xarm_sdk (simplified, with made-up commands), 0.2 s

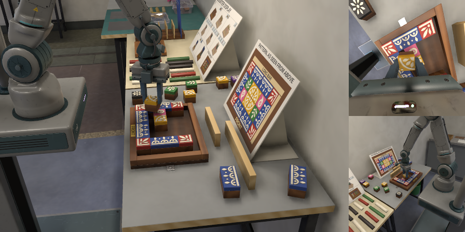R 408 34 104, 0 0 -100, 93 -37 0, 40. Base. Camera 393 -972 640, 7 85 -52, 99 -10 -3
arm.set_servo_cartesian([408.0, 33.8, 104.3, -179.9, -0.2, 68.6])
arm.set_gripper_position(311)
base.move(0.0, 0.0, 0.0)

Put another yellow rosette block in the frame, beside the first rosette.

arm.set_servo_cartesian([422.6, -23.8, 102.3, -180.0, 0.0, 83.5])
arm.set_gripper_position(3)
